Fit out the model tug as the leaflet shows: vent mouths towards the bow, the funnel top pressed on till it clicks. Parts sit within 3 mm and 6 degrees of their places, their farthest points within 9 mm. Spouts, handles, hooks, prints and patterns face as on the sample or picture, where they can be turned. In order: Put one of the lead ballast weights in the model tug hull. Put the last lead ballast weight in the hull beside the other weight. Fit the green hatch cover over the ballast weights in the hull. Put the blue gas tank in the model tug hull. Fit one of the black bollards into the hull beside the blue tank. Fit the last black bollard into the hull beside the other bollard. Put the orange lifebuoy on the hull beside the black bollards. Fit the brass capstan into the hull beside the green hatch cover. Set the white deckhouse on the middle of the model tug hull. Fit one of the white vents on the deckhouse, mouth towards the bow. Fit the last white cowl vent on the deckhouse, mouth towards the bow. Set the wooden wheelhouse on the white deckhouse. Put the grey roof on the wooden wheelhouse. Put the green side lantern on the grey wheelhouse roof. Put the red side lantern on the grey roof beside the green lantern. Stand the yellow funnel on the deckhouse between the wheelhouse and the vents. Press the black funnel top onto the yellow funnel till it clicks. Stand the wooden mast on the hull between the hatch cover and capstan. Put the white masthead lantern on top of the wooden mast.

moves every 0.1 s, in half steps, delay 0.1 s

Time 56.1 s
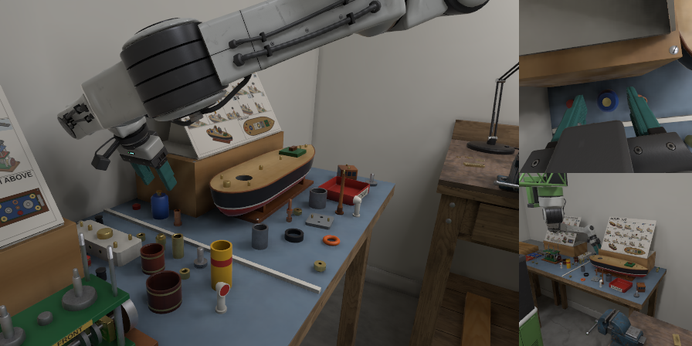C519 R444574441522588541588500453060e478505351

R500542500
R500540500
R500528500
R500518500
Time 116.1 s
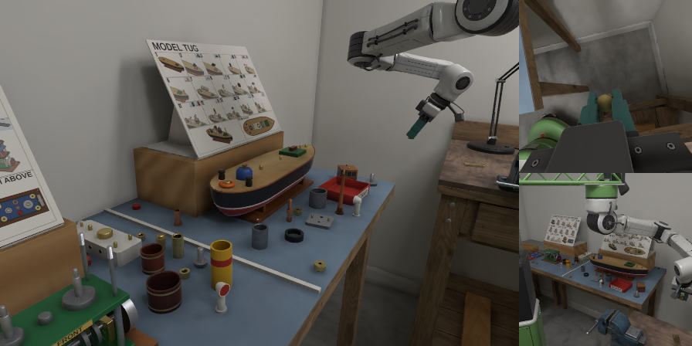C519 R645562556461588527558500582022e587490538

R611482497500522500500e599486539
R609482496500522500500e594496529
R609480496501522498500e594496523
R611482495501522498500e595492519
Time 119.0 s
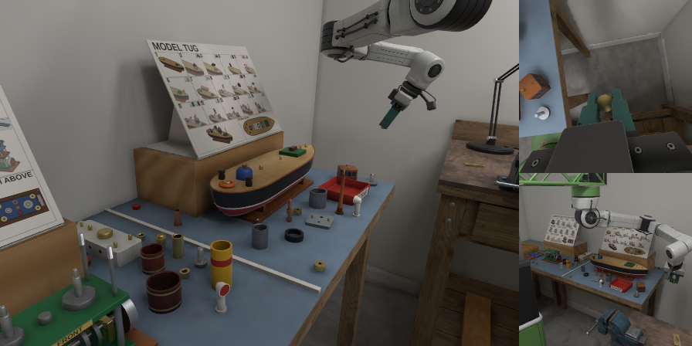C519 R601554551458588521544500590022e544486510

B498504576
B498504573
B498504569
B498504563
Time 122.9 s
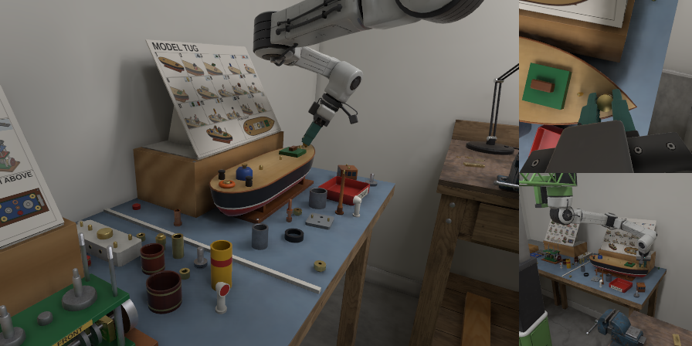C519 R539565523454588507514499599022e509488464

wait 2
R501502498
R501506498
R500510500
R502508501
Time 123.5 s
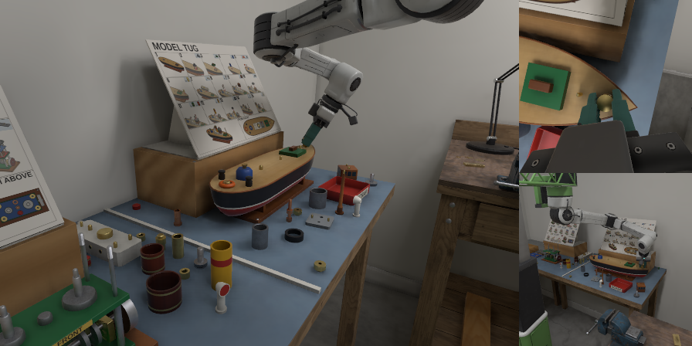C519 R539566523454588507514499599022e509489464

R502504501
R500504500500500500513
hold
hold
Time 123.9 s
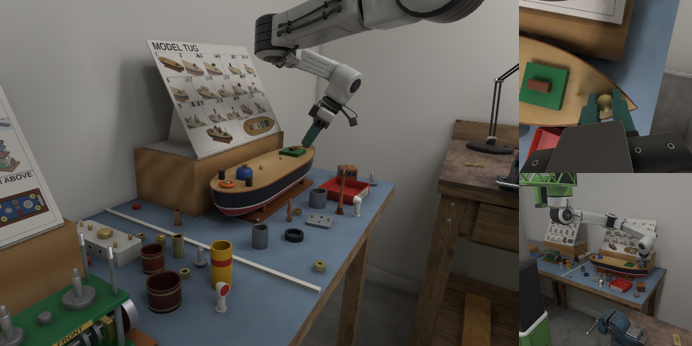C519 R540566523453588507514500599022e510489465

hold
hold
R501502498
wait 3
Re499526491
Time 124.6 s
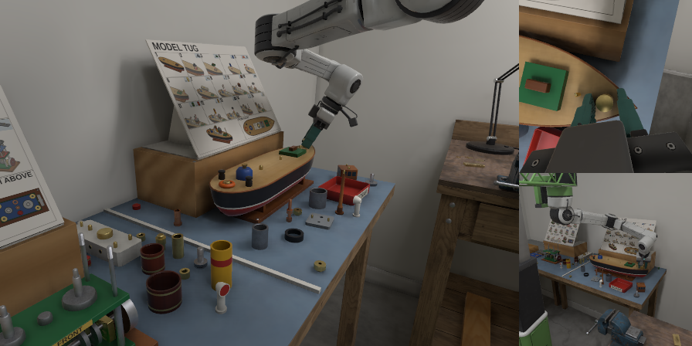C519 R540567523454588507514499599034e510489464

Re497548482
Re499556478
Re501552479
hold
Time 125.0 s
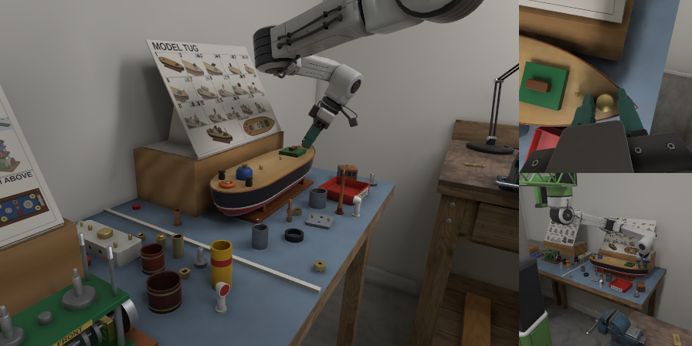C519 R540567523454588507514500599035e510499461

hold
hold
R500494500
R500484500
R500464500
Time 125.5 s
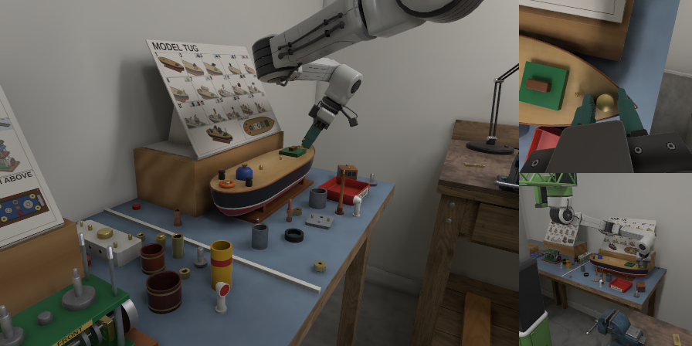C519 R540566523454588507514500599035e509500460

R500454500500500500540
R500472500500500500540
R500502500500500500540
R500518500500500500540
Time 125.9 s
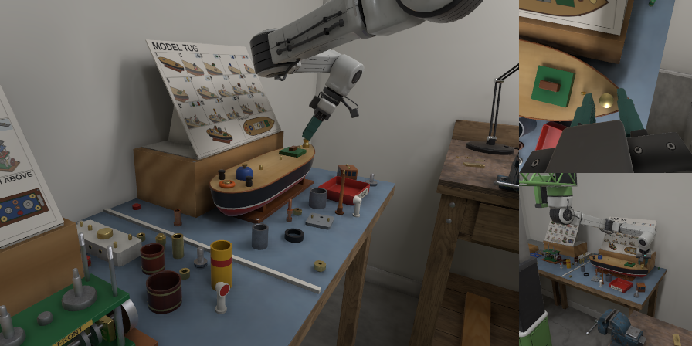C519 R540560523454588507514500599035e509498460

R500518500500500500540
R501510498500500500534
hold
R500500500
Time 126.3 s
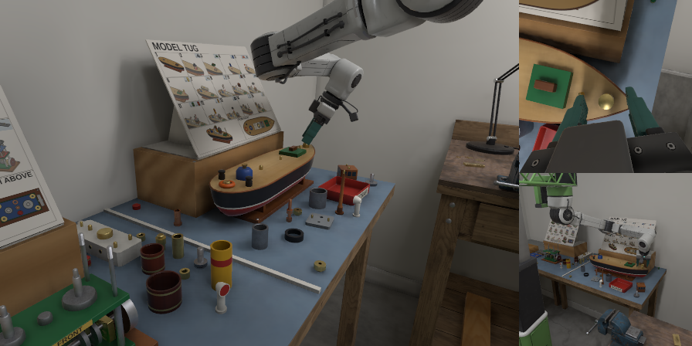C519 R540563523454588507514500599067e509499460

hold
hold
hold
hold
B496501500
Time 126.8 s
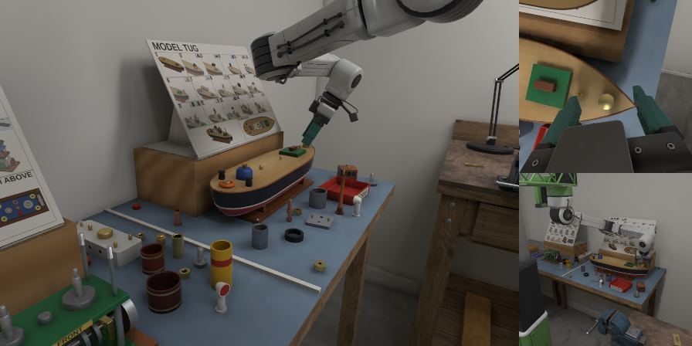C519 R540563523454588507514500599078e509499460

B484503500
B470505500
B464506500
B470505500
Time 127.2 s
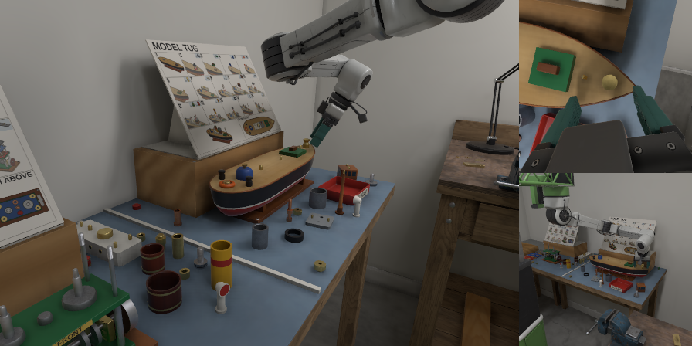C519 R550563518454588507514500599078e519499455

B484502500
hold
hold
hold
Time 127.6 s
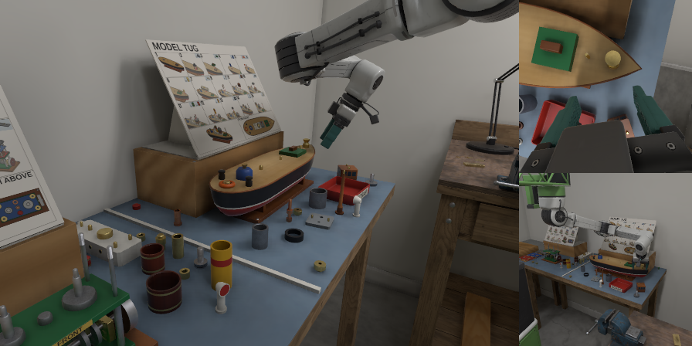C519 R553563516454588507514500599078e522499453

hold
hold
R497490497
R491482489
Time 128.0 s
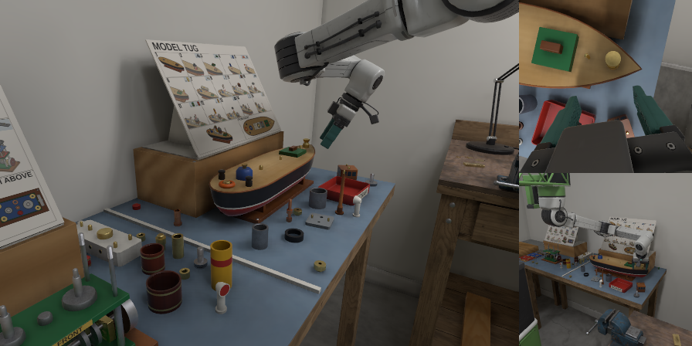C519 R553562516454588507514500599078e522499453

R478476472501502498500e466480476
R461476453499504497500e449464464
R444480435499506497500e433464442
R435486424499506497500e426480418
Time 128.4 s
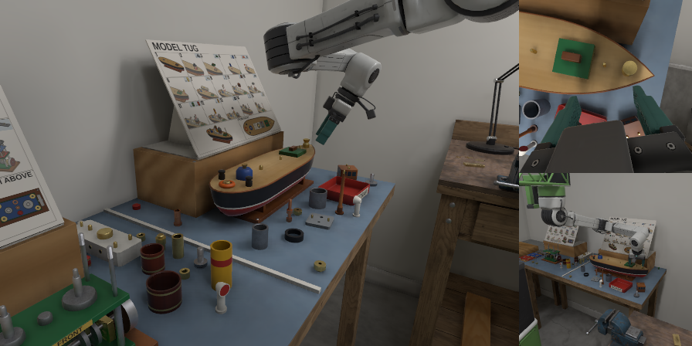C519 R545558507455589508517499599078e512493445

R429490415499506496500e428488405
R427492415499506496500e435486398
R428492413497506495500e441486392
R428492413497506495500e449482388
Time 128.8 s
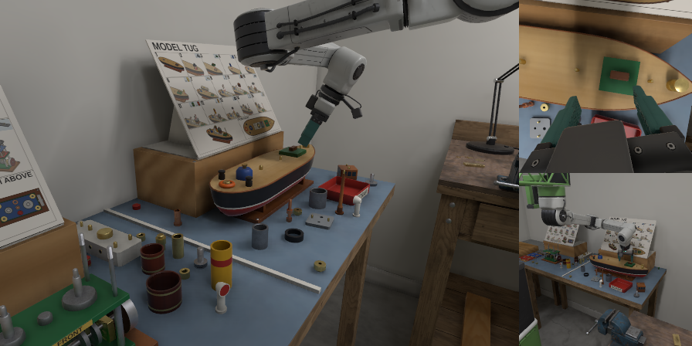C519 R530556489459590510522499598078e498490424

R428494413497506497500e454478384
R427494415499506497500e463476378
R429494415499506496500e474478375
R427492415497506495500e482480370
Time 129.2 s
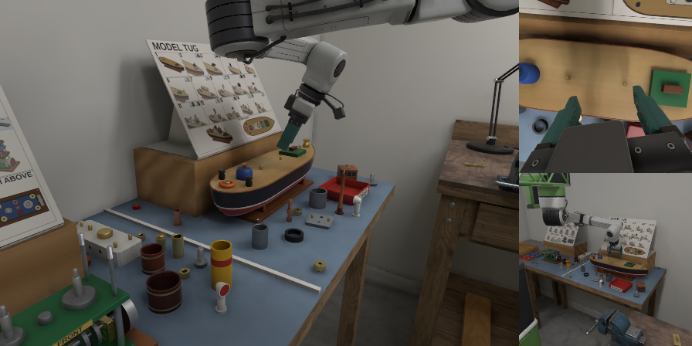C519 R515555471462592511526499596078e490486398

R430492413497506495500e494486367
R430492413499506497500
R427494415499508497500
R427494415499508497500
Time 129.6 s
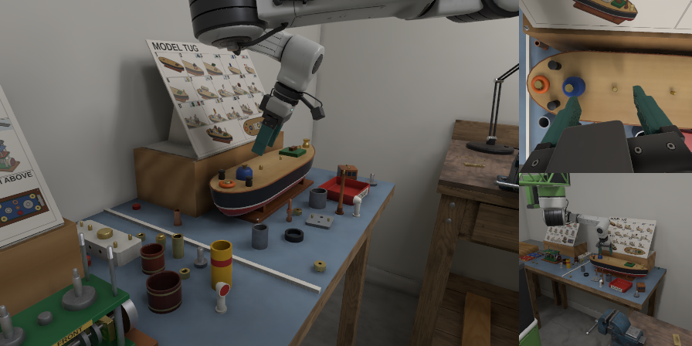C519 R500553453465593512531500595078e490482370

R427494415497506495500e527470387
R427492415497506495500
R424492418499506497500e545508397
R421494421499506497500e549526403
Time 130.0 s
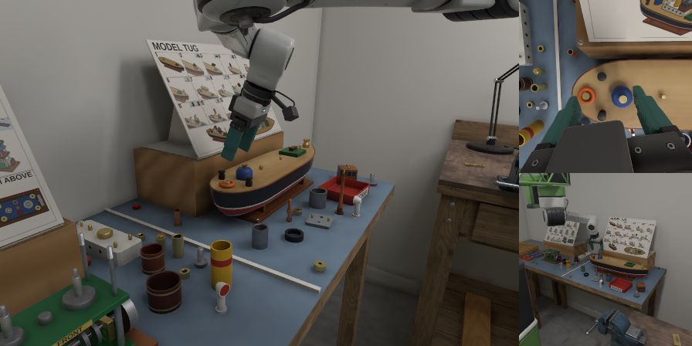C519 R484552435468594513536500593078e498479347

R417494426499506496500e549534423
R411492431497508495500e540526442
R410494434497508497500
R406494439497508497500
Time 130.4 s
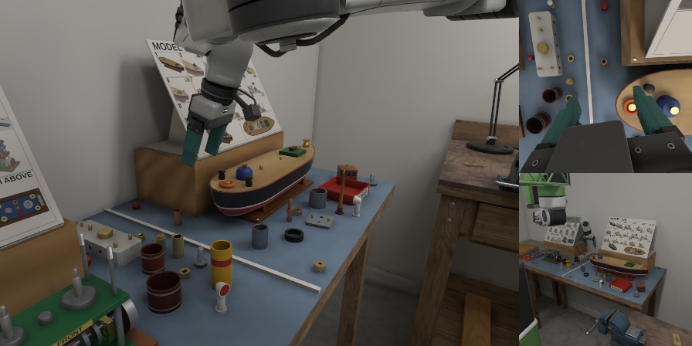C519 R466551420472595513541500591078e506484334

R403492444499506497500
R398494451499506497500
R398496460497508497500e485494518
R398502466497508497500e480496527
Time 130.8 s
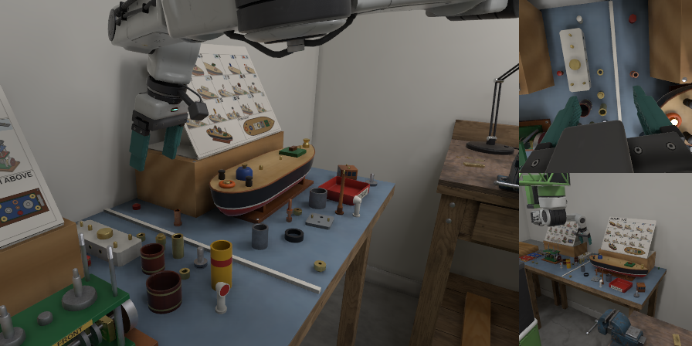C519 R445550409476596513545500589078e506483334

R403524470498506499500
R416552474498504499500
R441582482498504499500
R461598489
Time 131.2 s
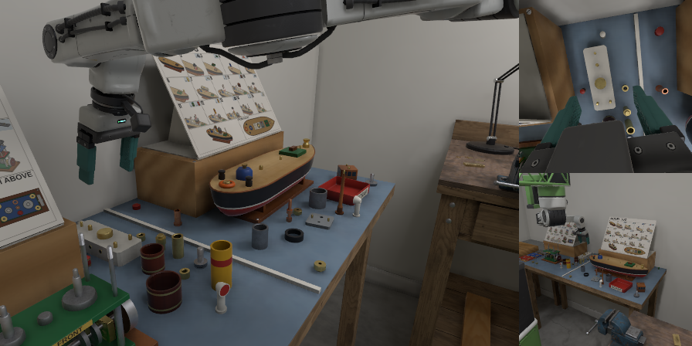C519 R427559404478597513549500587078e502489342

R480596496e496550532
R492580499e498538525
R498556499
R500536500500500500500
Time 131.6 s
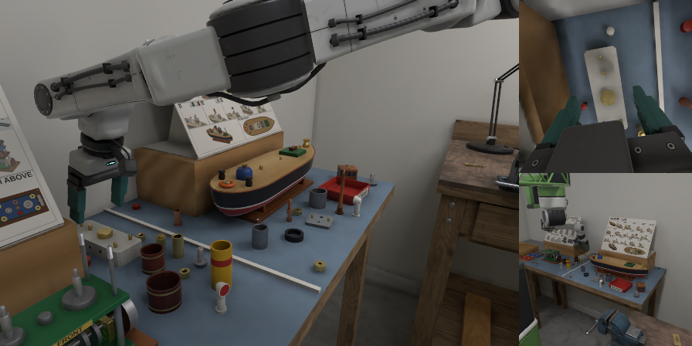C519 R424576403478597513549500587078e502498348

R502516501
hold
hold
hold
hold
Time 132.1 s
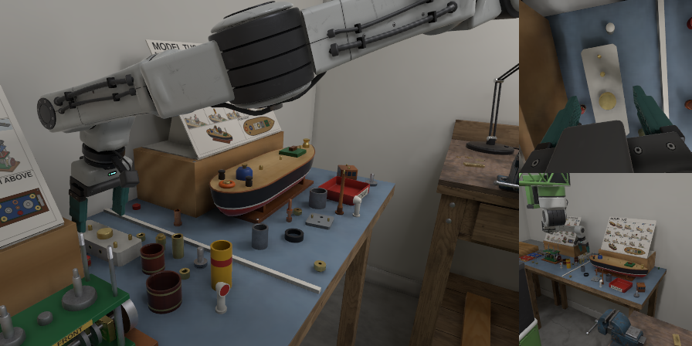C519 R424578403478597513549500587078e502499348

hold
hold
hold
R501500503
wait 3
R501504498
R501514496500502500500
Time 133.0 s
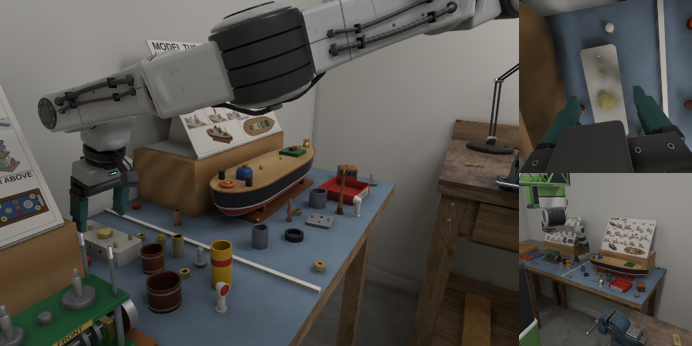C519 R424578403478597513549500587078e502499348

R501528496
R501538498
R500542500
R500540500
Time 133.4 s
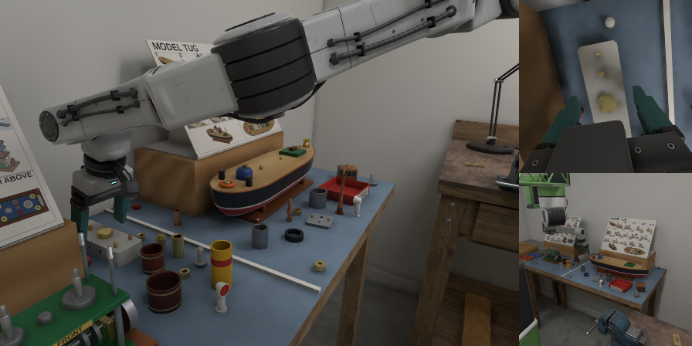C519 R425585402478597513550500587078e503504350

R502530501
R502520501
hold
hold
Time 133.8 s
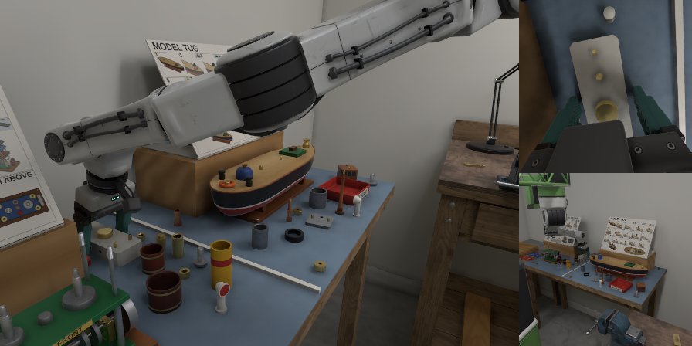C519 R425591403478597513550500587078e503507352

hold
R500500500500500500493
hold
R500500500500500500493
R500498500
hold
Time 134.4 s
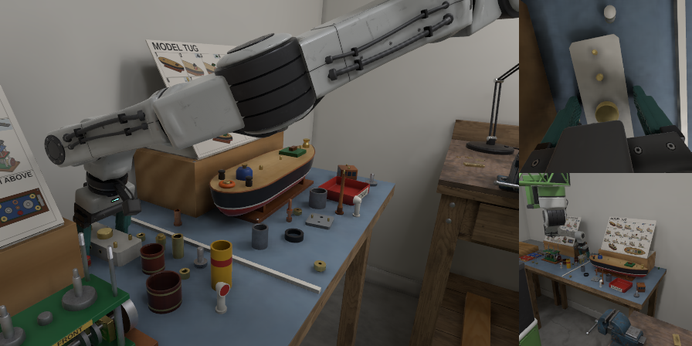C519 R425591402478597513550500587071e503507352

R500498500500500500493
hold
R500500500500500500493
hold
R502500501500500500493
